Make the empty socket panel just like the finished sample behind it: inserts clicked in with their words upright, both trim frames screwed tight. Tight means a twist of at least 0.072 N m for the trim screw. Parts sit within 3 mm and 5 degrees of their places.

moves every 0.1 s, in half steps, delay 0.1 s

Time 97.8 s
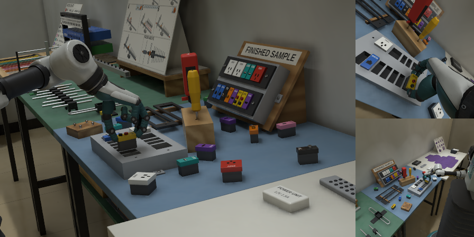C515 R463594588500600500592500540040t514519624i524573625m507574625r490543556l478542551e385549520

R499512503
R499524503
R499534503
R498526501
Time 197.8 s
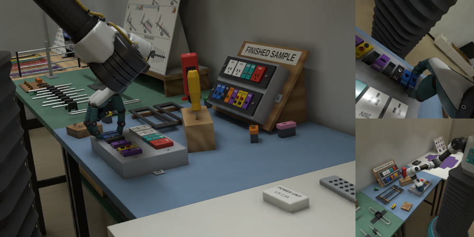C515 R448601623500600500409500460041t515519624i524574625m506574625r490543556l478542551e466547558

R498492501t500496500i500504500m500504500
R497478499t500494500i500507500m500507500r500499502l500499501
R495468499i500505500r500496504l501497503
R484474493t500497500r500499505l501498505
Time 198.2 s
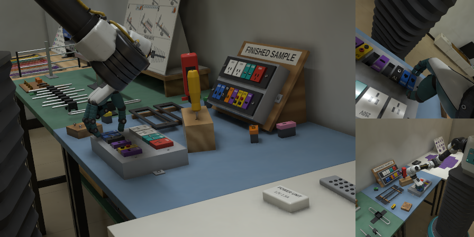C515 R448599623500600500409500460052t515513624i524580625m506580625r490542557l478541552e467546558

R469488488m500501500r500499503l500499503
R458498485r500501504l500500502
R458502485l500500502
R473508490r500501503
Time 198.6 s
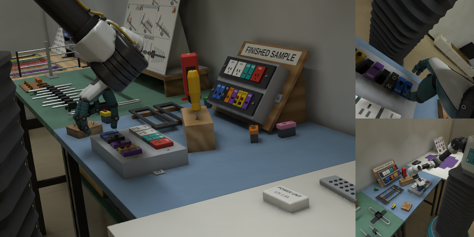C515 R442597621500600500409500460055t515512624i524581625m506582625r490541562l478539556e467546556

R488516496r500500502l501500502
R498524501
R500528500r500499501l500500502
Rr500499501
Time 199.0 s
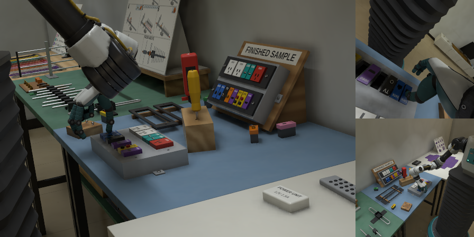C515 R440599620502600501409502460055t516512624i524581625m506582625r490541565l479539558e463549555

R501526497t498500501r500499501l500500501
hold
hold
R500498500i500501500
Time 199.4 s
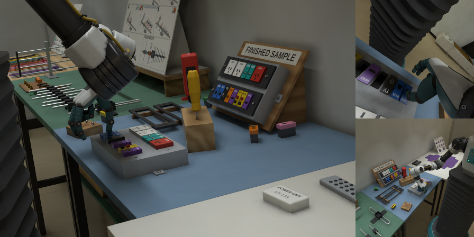C515 R440599620503600502409504460054t516513624i524581625m506582625r490540566l478539559e462550555

R499472503495502508500t498499501
R498454520497510507500t499499501
R495446538499520503500t500499500
R492454575499538503500t501500500
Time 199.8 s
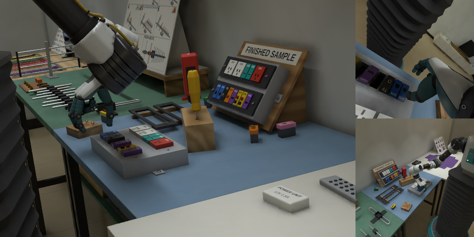C515 R440592624501600500406501466056t514511625i524582625m506582625r490540566l478539559e467546557

R489466609501556502500
R488480636500568500500
R490492642500572500500
R490496646500574500500
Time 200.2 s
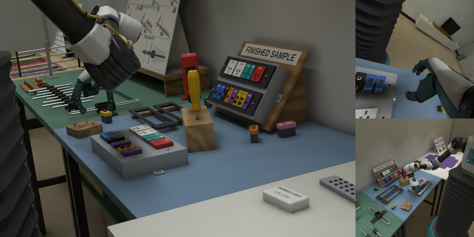C515 R438588648500600499400500509056t515511625i524582625m506582625r490540566l478539559e459549572

R491498643502574499500
R490496646502576499500
R491498643502574496500
R489502640502572496500
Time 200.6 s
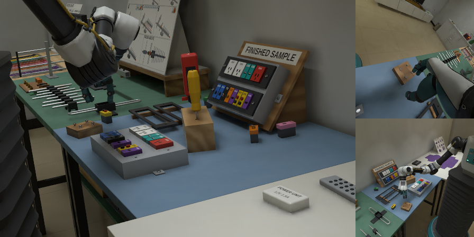C515 R437588678499600499418500557056t515511625i524582625m506582625r490540566l479539559e445548590

R490512634502570496500
R491534606502556496500
R494556571502538496500
R497558534503520498500
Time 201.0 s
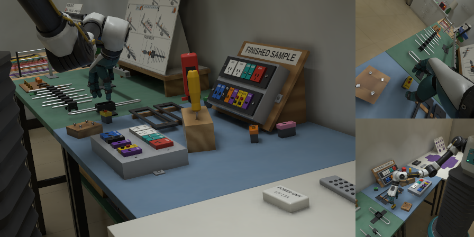C515 R435595700499600498446501584056t515511625i524582625m506582625r490540566l479539559e432541605

R500544512503508498500
R499522498
R498506497
hold
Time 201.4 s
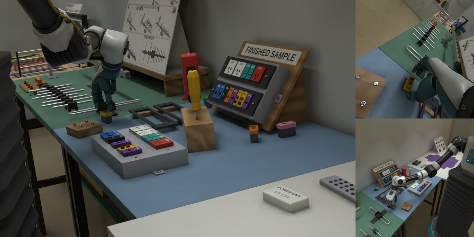C515 R435601702499600499449500586056t515511625i524582625m506582625r490540566l479539559e430539607

hold
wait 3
R500496496
hold
hold
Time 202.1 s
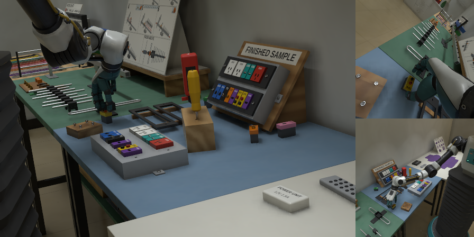C515 R435601702500600500449500586056t515511625i524582625m506582625r490540566l479539559e430540606

hold
R499502498
R498510497
R498516497
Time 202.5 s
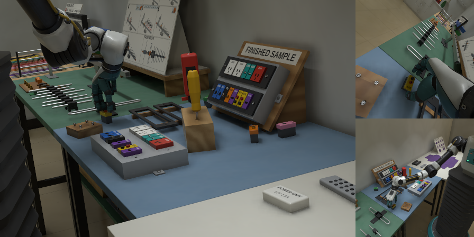C515 R435602702500600500449500586056t515511625i524582625m506582625r490540566l479539559e430540607

R496514498502502499500
R497508499
hold
hold
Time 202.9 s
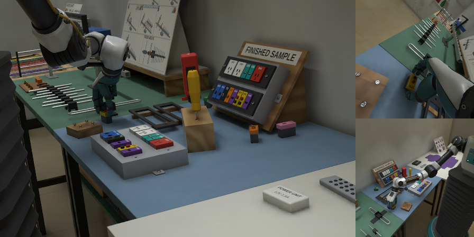C515 R435605702500600500450500586056t515511625i524582625m506582625r490540566l479539559e430540607

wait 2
Rt500505500i500494500m500494500
Rt500511500i500488500m500489500
Rt500511500
Rt500505499i500498500m500498499
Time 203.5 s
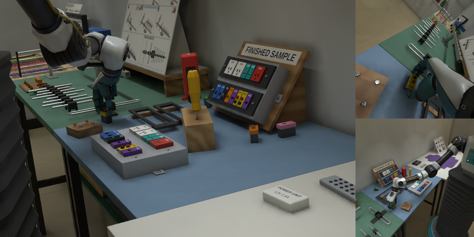C515 R435605702500600500450500587042t515517625i524574626m506574626r490540566l479539559e430540607

Rt501511497i499498499m500497498r500500498l500500498
Rt501517496i499494498m500494497r500500497l501500497
R499492498i499492499m500492498r500500497
R499480498t501516497i499490499m500490498r500500497l501501497
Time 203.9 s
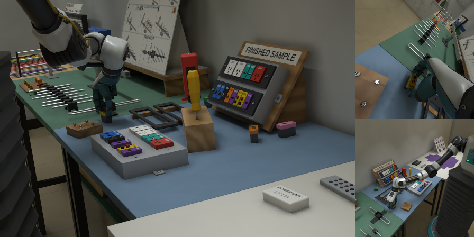C515 R435605702500600500450500586040t515520624i523575625m506575625r490540563l479539557e430540607

R499460498r500500497
R498432497m500491498r500500497l500500498
R498412497r500500497l500500498
R498420497
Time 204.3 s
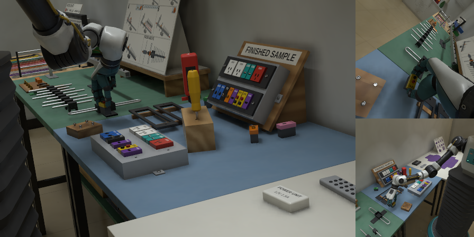C515 R435593702500600501450500587040t515519624i523574626m506574625r490540559l479540554e431541605

R499444498i500492498r500501498l500501498
R499472498
hold
Rr499501499l500501499
